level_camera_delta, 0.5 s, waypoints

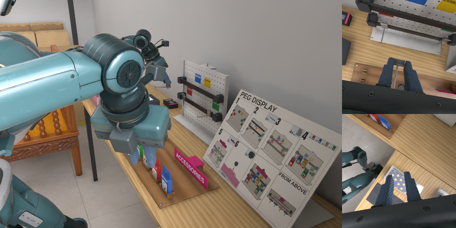R -50 266 423, 10 91 40, 96 1 -28, 22. L -20 335 1150, 44 87 22, 45 -1 -89, 21. Base. Camera 574, 0 39 92, 100 0 0

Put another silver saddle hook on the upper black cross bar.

R500500500 L568484523500500500479 B500500500
